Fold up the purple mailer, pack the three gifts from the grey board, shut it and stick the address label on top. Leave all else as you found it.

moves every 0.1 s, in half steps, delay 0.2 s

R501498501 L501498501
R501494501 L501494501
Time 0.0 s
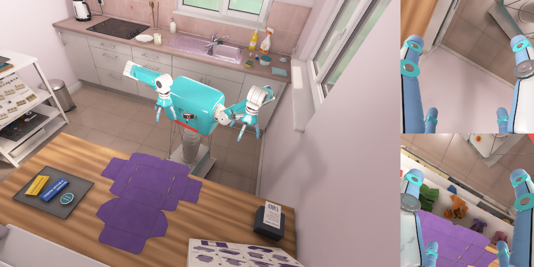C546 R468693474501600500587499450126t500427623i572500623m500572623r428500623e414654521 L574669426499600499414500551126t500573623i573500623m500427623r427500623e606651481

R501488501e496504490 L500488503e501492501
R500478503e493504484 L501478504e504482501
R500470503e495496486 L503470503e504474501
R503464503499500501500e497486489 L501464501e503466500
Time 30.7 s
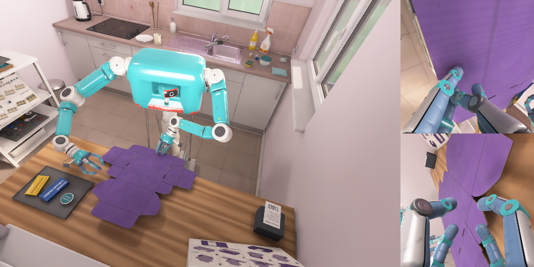C546 R392721391585539465481585550039t500473623i526500623m500526623r474500623e338680479 L463742439457577452545472415000t500480613i517500630m500476631r482500631e549684434

Li503500500m500504498
L500500500m500505498
Li503500501m500503499
Li500500501
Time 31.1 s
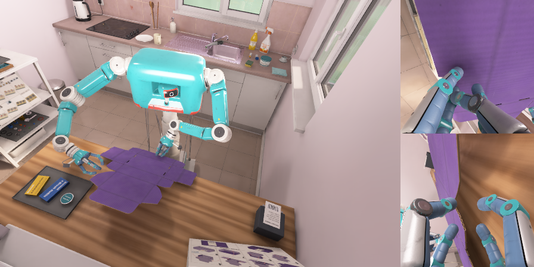C546 R392721391585539465481585550039t500473623i526500623m500526623r474500623e338680479 L462746438457577452545472415000t500481613i517500630m500477631r482500631e549686435

R509498497
R528502492497498500500 Li502500500
R545504487 Lt500497497i499500499
R551500484e517502478 Lt500498498i503500500
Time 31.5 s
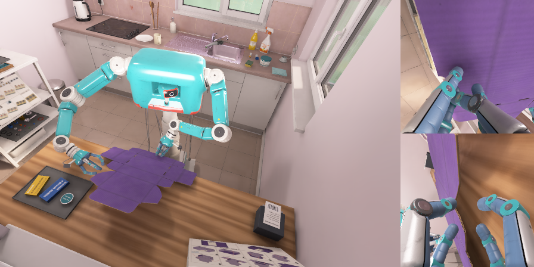C546 R395721390585539465481585549039t500473623i526500623m500526623r474500623e339680477 L462746438457577452545472415000t500480612i517500631m500476630r482500631e549686435

R551496484 Lt500497497i505500500
R550498485 Lt500498498i508500501
R548498487t500502499i498500499m500498499r502500499 Lt500497497i508500501
R543498489t500506498i492500498m500492498r508500498 Lt500498498i509500501
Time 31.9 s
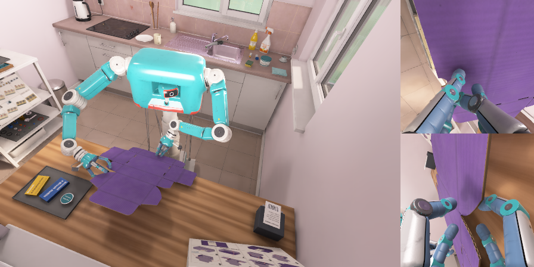C546 R405722387586539466481585549039t500473623i526500623m500526623r474500623e342681474 L462746438457577452545472415000t500480612i513500630m500476630r482500631e549685435

R533496491t500502500i498500500m500498500r502500500 Lt500497497i509500500
R517496495t500505499i494500498m500494498r506500498 Lt500498498i509500500
Rt500499501i502500501m500502501r498500501 Lt500497497
R500498503 Lt500498498i507500500
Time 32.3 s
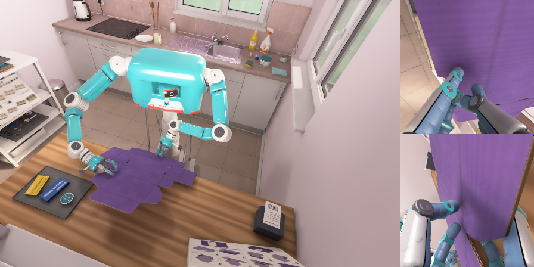C546 R413722384586539466481585549032t500477623i522500622m500522622r478500622e346682469 L462746438457577452545472415000t500480612i517500630m500476630r482500631e549686435

Rt500503500i498500501m500498501r502500501 Lt500497497i505500501
Rt500505500 Lt500498498i503500501
Ri495500500m500495500r505500500 Lt500497497
Rt500504500i495500500m500495500r505500500 Lt500498498i501500501
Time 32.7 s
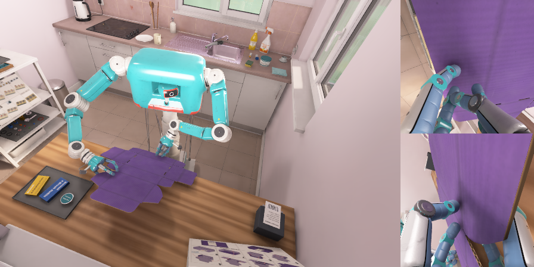C546 R413722384586539465481585549029t500479623i522500623m500521623r479500623e346682469 L462746438457577452545472415000t500480612i521500630m500476630r482500631e549686435

Rt500499500i495500500m500495500r505500500 Lt500497497
Ri495500500m500495500r505500500 Lt500498498i500500501
Ri495500500m500495500r505500500 Lt500497497
Ri495500500m500495500r500500499 Lt500498498
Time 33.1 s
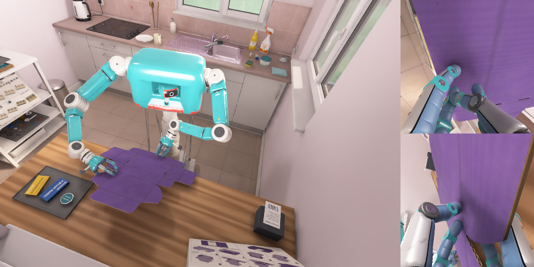C546 R413722384586539466481585549021t500481623i516500623m500516623r484500623e346682469 L462746438457577452545472415000t500480612i521500630m500476630r482500631e549686435

Ri500500499m500495500r499500499 Lt500497497
Rt500504498i495500497m500496497r507500497 Lt500497498
Rt500508497i490500494m500491494r514500494 Lt500497497i500500501
Rt500511495i485500492m500487491r519500491 Lt500498498
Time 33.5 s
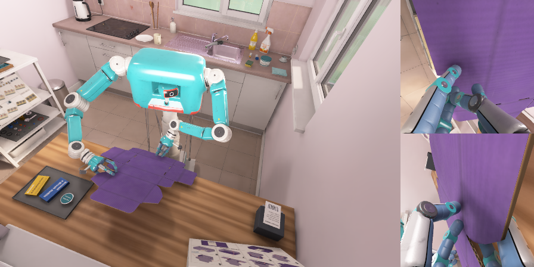C546 R413722384586539466481585549017t500480623i512500623m500510623r484500623e346682469 L462746438457577452545472415000t500480612i520500631m500476630r482500631e549685435

Lt500497497i499500500
Rt500504498i489500494
Lt500498498i501500500
Rt500502499 Lt500497497i501500500
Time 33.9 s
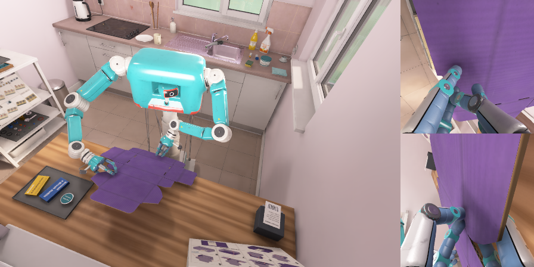C546 R414722384586539466481585549006t500489619i508500620m500508621r488500622e346682469 L462746438457577452545472415000t500480612i519500631m500476630r482500631e549685435

Rr516500491 Lt500498498i500500499
Lt500497497i499500500
Lt500498498i499500500
Lt500497498i499500500
L500488500t500498498
L500460500
R499500501i489501493r516501491 L499436496i501500500
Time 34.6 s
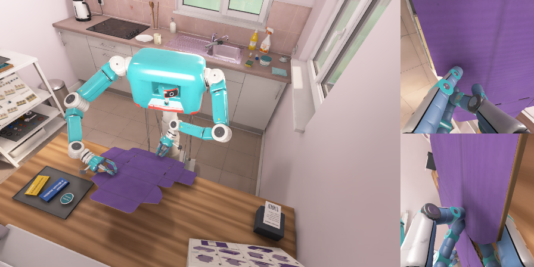C546 R413722384586538466481585549006t500489619i508500620m500508621r488500622e346682469 L462746438457577452545472415000t500480612i517500630m500476630r482500631e549686435

R499504501497500503500i489501493r516501491 L495434489
R500510500496500501500i489501493r516501491 L492446474497498500500t500497497
R501512499494498500500i489501493r516501491 L485460456494498500500t500498498
R500512500494498500500i489501493r516501491 L481470443493498498500t500497498
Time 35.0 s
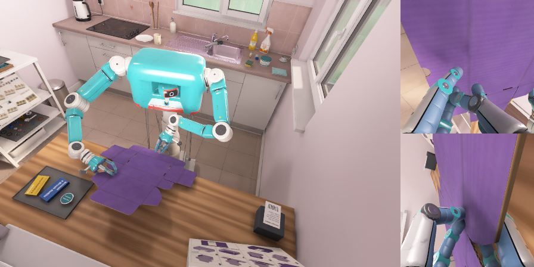C546 R413723384585539465480586548005t500489619i507500620m500508621r488500622e346682469 L461734435457576452545472415000t500480612i517500630m500476630r482500631e549680431

R499512499493498501500t500501500i489501493r516501491 L480474439492496497500t500498498
R499512499494498503500i489501493r516501491 L478480437492496497500e480470486
R500510500494498503500i489501493r516501491 L478492435493496498500
R500510500493498501500i489501493r516501491 L478502435494496497500
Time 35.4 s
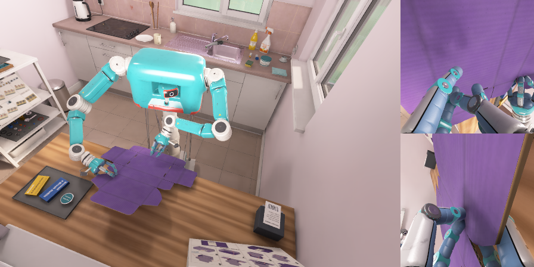C546 R413726383586537465480588544005t500489620i508500620m500508621r488500622e348685469 L457727422459574447547467418000t500480612i518500630m500476630r482500631e546673428

R500512500493498501500i489501493r516501491 L478504435493496496500t500497497
R500512500i489501493r516501491 L481506446493498498500t500498498
R500512500496498501500i489501493r516501491 L491514473t500497498
R500510500494498503500i489502493r516502491 L500522494t500498498
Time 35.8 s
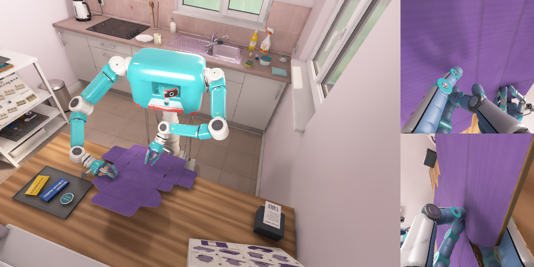C546 R413729383587536465479589540005t500489620i508500620m500508621r488500622e350687469 L452728408463572442548462421000t500480612i518500630m500476630r482500631e541669426

Rt500502499i489500494 L500526503
L499526504
L500526503
L503528503i501500500
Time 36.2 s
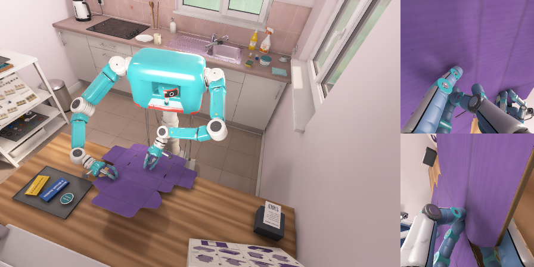C546 R413731383587536465478590538004t500490619i508500621m500508621r488500622e352689469 L452733405462572441548461421000t500480612i518500630m500476630r482500631e540672427

Rr515500492 L506530506i503500501m500503500
Ri490500494r514500492 L507532507m500502500
Li505500502
Li505500502m500501500
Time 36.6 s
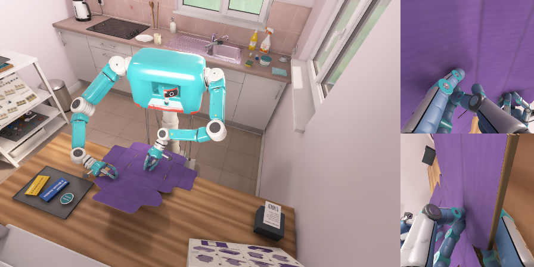C546 R413732383587536465478590538005t500490619i507500621m500508621r489500622e352689469 L451737406461570441549461422000t500481613i514500629m500480630r482500631e540676429

Lt500497497m500501501
Lt500497496i509500502
R500486500492498500500t500503498i488500492m500486491r515500491 Lt500497496
R507474513475492502500t500504498i487500492 Lt500496495i510500502m500496502
